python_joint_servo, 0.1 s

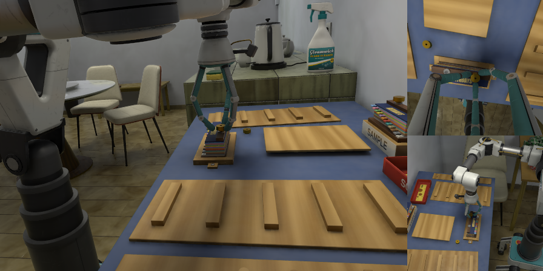R joints 97 10 -85 93 -91 95 8, 456 119 877, 0 0 -100, -25 -97 0, 25, tips 0 -18 198, 18 6 198, -17 11 199. Torso joints 254. Camera 606 -539 1084, -27 91 -32, 96 26 -8
arm.servo_j([1.689, 0.172, -1.486, 1.624, -1.580, 1.653, 0.134])
arm.gripper.move(0.025)
arm.move_thumb(0.000, -0.018, 0.198)
arm.move_index(0.018, 0.006, 0.198)
arm.move_middle(-0.017, 0.011, 0.199)
torso.move(0.254)

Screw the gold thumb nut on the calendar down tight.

arm.servo_j([1.688, 0.171, -1.485, 1.622, -1.579, 1.652, -0.007])
arm.gripper.move(0.023)
arm.move_thumb(0.000, -0.016, 0.199)
arm.move_index(0.015, 0.008, 0.199)
arm.move_middle(-0.015, 0.009, 0.199)
